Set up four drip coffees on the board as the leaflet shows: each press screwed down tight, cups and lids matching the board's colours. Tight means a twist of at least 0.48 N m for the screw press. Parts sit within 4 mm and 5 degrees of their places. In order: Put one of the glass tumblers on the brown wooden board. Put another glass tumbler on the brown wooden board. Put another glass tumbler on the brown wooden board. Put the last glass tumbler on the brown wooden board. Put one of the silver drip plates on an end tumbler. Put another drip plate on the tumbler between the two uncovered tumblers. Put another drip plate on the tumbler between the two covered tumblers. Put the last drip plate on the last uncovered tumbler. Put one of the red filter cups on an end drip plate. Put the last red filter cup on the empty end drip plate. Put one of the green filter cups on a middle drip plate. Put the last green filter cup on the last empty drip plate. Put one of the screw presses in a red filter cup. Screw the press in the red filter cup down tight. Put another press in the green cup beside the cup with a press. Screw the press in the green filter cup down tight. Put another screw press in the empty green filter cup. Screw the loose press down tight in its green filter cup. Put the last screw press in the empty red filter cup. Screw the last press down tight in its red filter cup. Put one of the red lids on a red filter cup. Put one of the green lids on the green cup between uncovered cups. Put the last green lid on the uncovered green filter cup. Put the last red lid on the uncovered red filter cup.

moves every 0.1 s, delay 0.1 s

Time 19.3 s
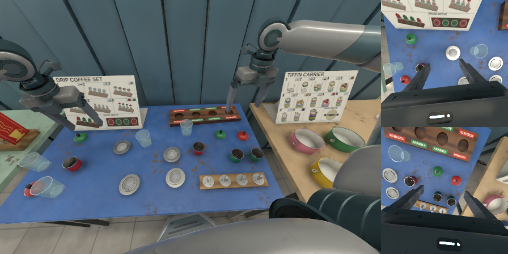C549 R558592358500600500597500523128e635528321 L395597332497599515597500523092e345531259 E487549

L449528437504500501500
L449528437504500501500
L450529437504500501500
L451530438503500502500
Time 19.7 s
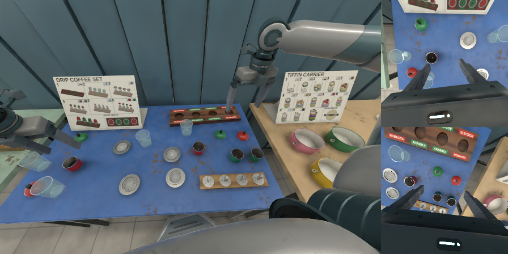C549 R558592358500600500597500523128e635528321 L379607311496598520597499523092e336543229 E487549

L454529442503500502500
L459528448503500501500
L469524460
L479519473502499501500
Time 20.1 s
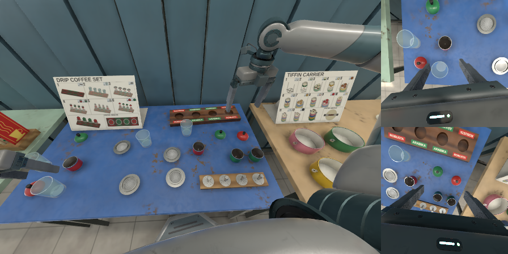C549 R558592358500600500597500523128e635528321 L363617292495597524597499523092e338553199 E487549

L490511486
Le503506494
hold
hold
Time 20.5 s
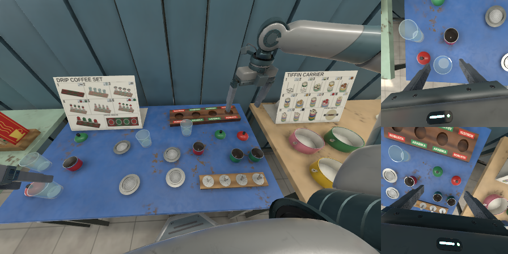C549 R558592358500600500597500523128e635528322 L359621287494597525597500523092e341556188 E487549

L500499499
hold
L498499498
L493500497
L485502494
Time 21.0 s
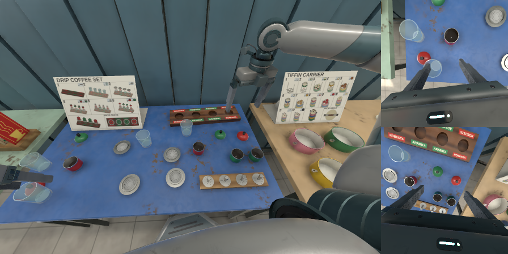C549 R558592358500600500597500523128e635528322 L359621287494597525597500523092e341557188 E487549

L475504491
L472504489
L475503490
L484506493
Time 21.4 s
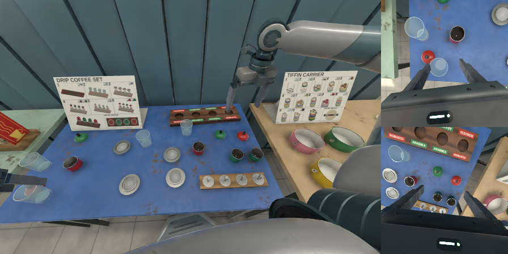C549 R558592358500600500597500523128e635528321 L352623285494597525597500523092e342558184 E487549

L492511497
L497519498
L500524499
L500525499
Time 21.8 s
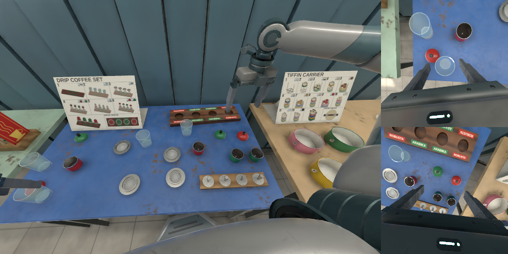C549 R558592358500600500597500523128e635528322 L348626284494597525597500523092e343558182 E487549

L501522499
L501515499
hold
L501502499500501500468
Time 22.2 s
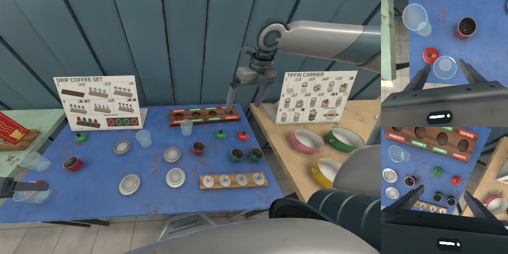C549 R558592358500600500597500523128e635528322 L348634284494597525597500524092e343557183 E487549

hold
hold
hold
L500496499
L500491499500499500492e500502501
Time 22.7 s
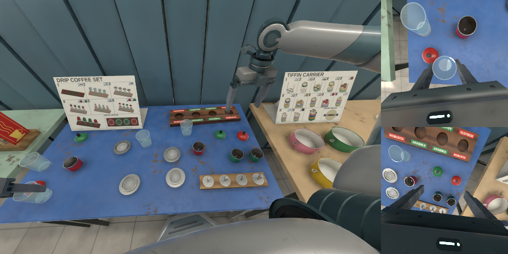C549 R558592358500600500597500523128e635528322 L348635284494597525597500523067e343557183 E487549

L504478503e499503503
L512463508
L526452518
L541450529
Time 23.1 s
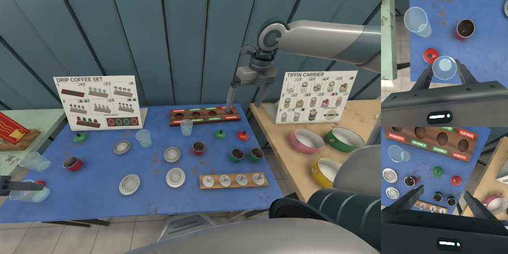C549 R558592358500600500597500523128e635528322 L349629284494597525597500524066e343558183 E487549

L555455539500501500500
L563461545
L567468548
L569474548e494468591
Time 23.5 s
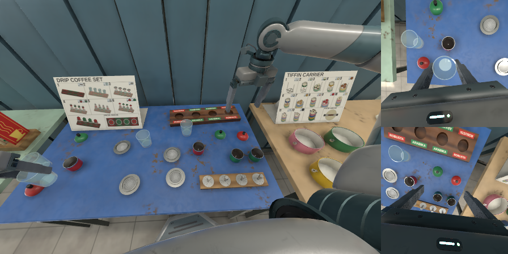C549 R558592358500600500597500523128e635528322 L367613298494597525597500523066e337550207 E487549

L570479548
L570481549
L571484549
L572486550e526470598
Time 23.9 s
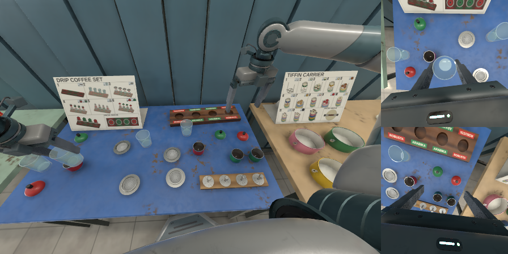C549 R558592358500600500597500523128e635528321 L387607312493597525597501523066e337542231 E487549

L572488550e534471595
L572490550
L571491550
L571493550
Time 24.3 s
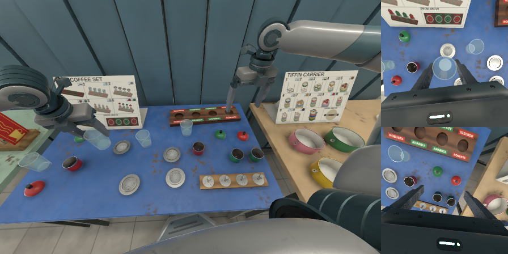C549 R558592358500600500597500523128e635528321 L411603329494597525597501523066e346532263 E487549

L571494550e557487576
L571496550e560490570
L571497550e564493565
L571499551e565499559
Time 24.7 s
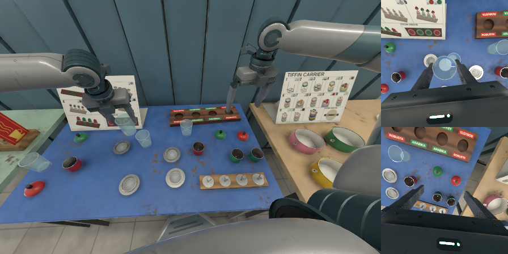C549 R558592358500600500597500523128e635528321 L434601347494597524597501523066e364527289 E487549

L571501551e568502554
L570502551e571505549
L570503551e573507544
L569505551e575510539
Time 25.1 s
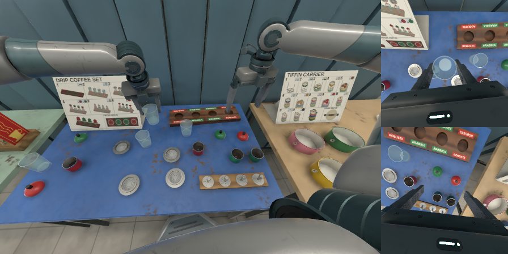C549 R558592358500600500597500523128e635528321 L458602364494597524597501523066e387526308 E487549

L569508551e578514535
L568511551e580517530
L568515550e583521525
L566519549
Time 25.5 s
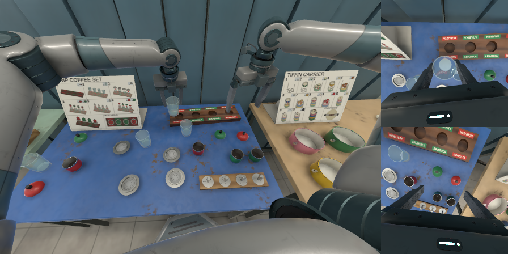C549 R558592358500600500597500523128e634528320 L481604381494597524597501523066e413530321 E487549

L560523545
L550527538
L536528528
L521525518
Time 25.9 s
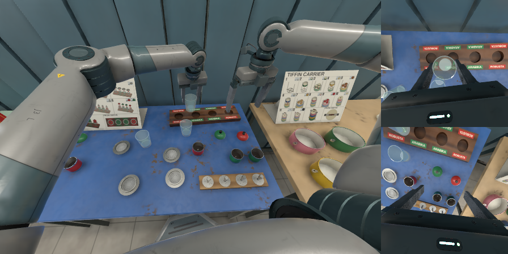C549 R558592358500600500597500523128e634528320 L504613398494597524597500523066e445541327 E487549

L509519510
L501513504
L499507501
hold
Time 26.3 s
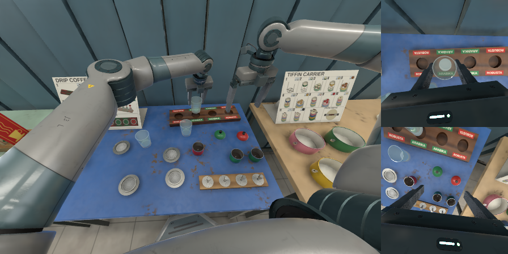C549 R558592358500600500597500523128e634528321 L509620401494597525597500523066e450546327 E487549

hold
hold
hold
hold
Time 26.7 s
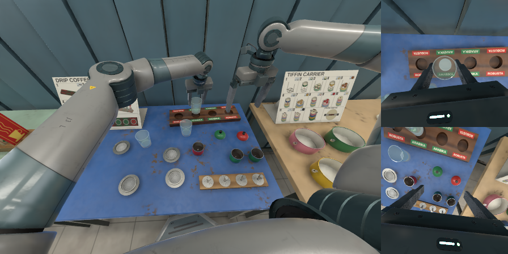C549 R558592358500600500597500523128e634528321 L508621402494597525597500523066e450546327 E487549

hold
hold
L498497497
hold
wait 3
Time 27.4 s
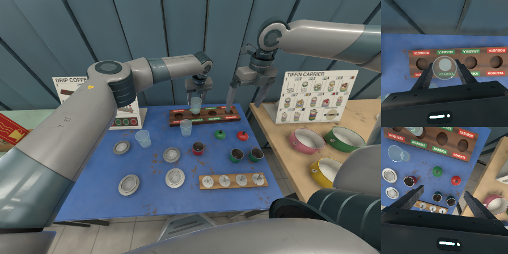C549 R558592358500600500597500523128e634528321 L508621401494597525597500523066e449546327 E487549

L500501499
L501504500
L501509500
L501513499e506508499
L500518498e506511500
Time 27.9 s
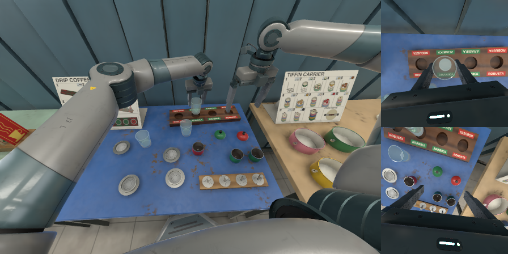C549 R558592358500600500597500523128e634528321 L509622402494597525597500523066e450547327 E487549

L499520498e506512500
L499519498
L499516499
L499511499
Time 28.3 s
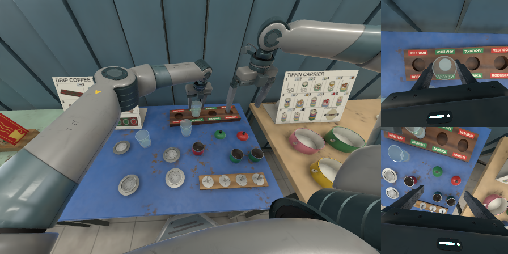C549 R558592358500600500597500523128e634528321 L509629402494597525597500523066e451550327 E487549

L499507499
L499503498
L499501498
hold
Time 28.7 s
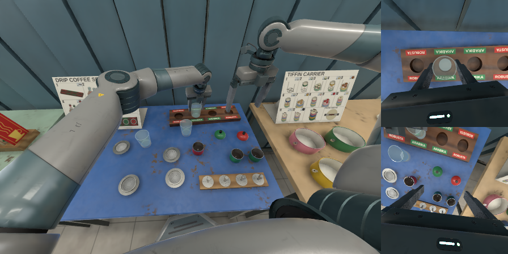C549 R558592358500600500597500523128e634528320 L509632402494597525597500523066e451552327 E487549

hold
L499499499500500500516
hold
hold
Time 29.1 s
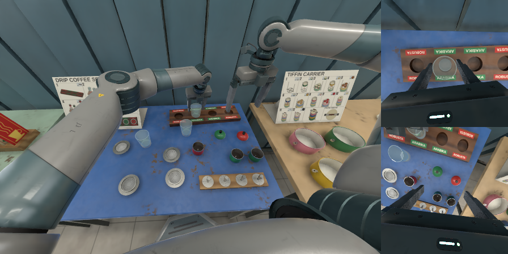C549 R558592358500600500597500523128e634528321 L509632402494597525597500523083e451552327 E487549

hold
L500497498
L500485498
L498471497
L489459494
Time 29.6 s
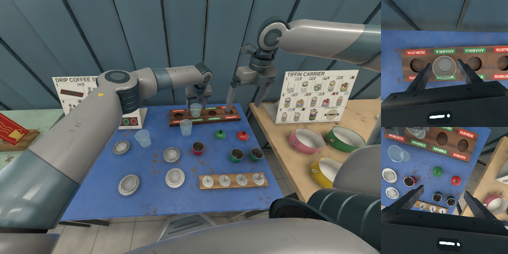C549 R558592358500600500597500523128e634528320 L509629402494597525597500523082e451550327 E487549

R498499498500500500464 L476456488499500500500e471471500
R492502499 L457459479498500499500e448470499
R483505501 L441465471497500499510e431471495
R468512504 L429473466497500499500e420476490
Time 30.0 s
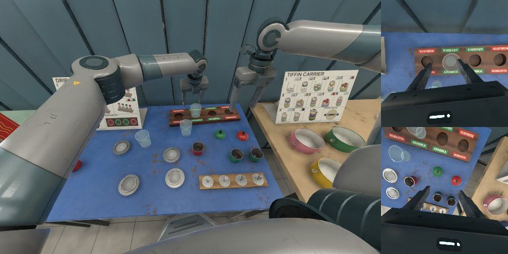C549 R557593358500600500597500523092e633528321 L500617398494597525597500523082e441543327 E487549

R453518506 L424480463496500499500
R439525508 L422486462
R431529509 L421489462496499500500
R426531510e435504544 L421492461496499500500e426494471
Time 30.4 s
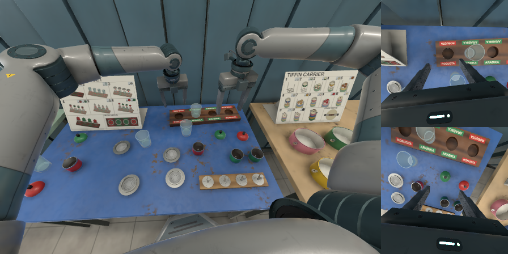C549 R542599360501600500597500523092e624527330 L476611386495597522597499523092e414536322 E487549

R425532510e431507541 L421494461495500499500e428495467
R424533510e429510537 L421496461495500499500e430496462
R425533510e428515533 L421497461495500499500e433500459
R430532510e431517527 L421499461496500500500e436502455
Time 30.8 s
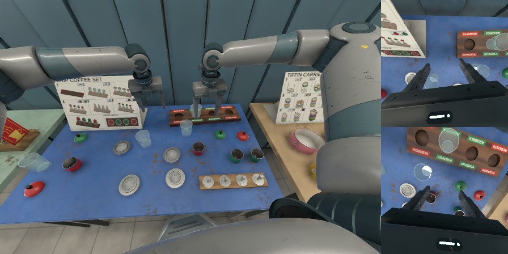C549 R517610364501600499597499523092e602529344 L451609374496598518597499523092e389533311 E487549

R438529509 L421500461496500500500e440503452
R453524506 L421501460496500500500
R469518503 L422501461496500500500
R485510502 L422501461496500500500
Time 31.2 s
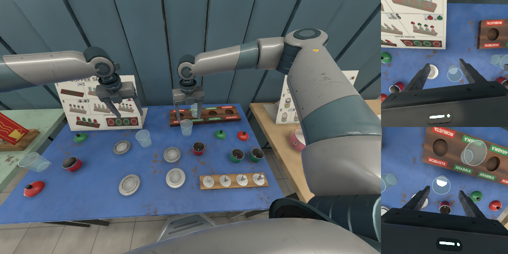C549 R497621366501600500597499523092e578535352 L422609359497599514597500523092e364534290 E487549

L423502462496500500500e456509444
R499500500 L423503462496500500500e461507443
L423504462496499500500
L423505462496499500500
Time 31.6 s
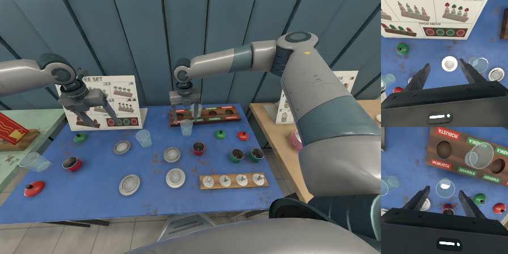C549 R495622367500600500597500523092e577536353 L399610349498599511597500523092e352536275 E487549

L423505462496500499500
L424506462
L424507462497500500500e482511450
L424508462497500500500e486508454
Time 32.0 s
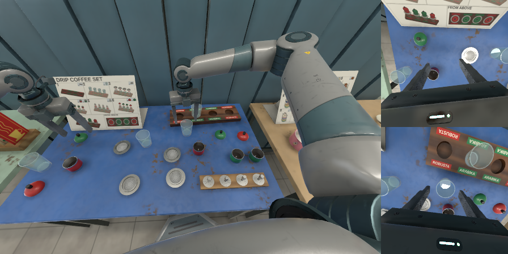C549 R495622367500600500597500523092e577536353 L373612336499600507597499523092e342541255 E487549

L424508463496499500500
L424510463
L425511463497500500500
L430513465497500501500
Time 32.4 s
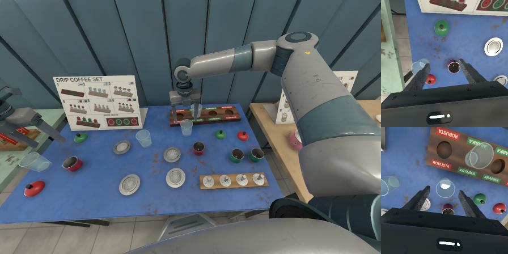C549 R495622367500600500597500523092e577536353 L344616322500600503597499523092e337545235 E487549

L437514468497500501500
L453514477
L469513484
L485508492
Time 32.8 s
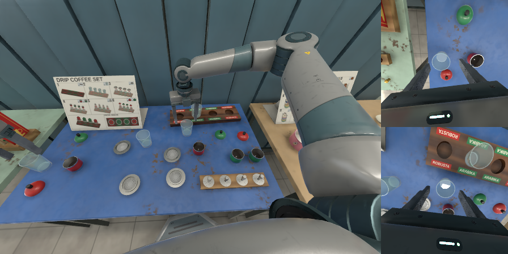C549 R495622367500600500597500523092e578536353 L328621314501600500597499523092e337547229 E487549

hold
hold
hold
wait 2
L502498500
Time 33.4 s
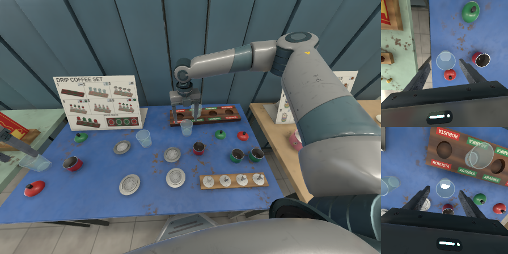C549 R495622367500600500597500523092e577536353 L325622313500600500597500523092e336548228 E487549

R503499500 L503498501
L504498501
hold
hold
hold
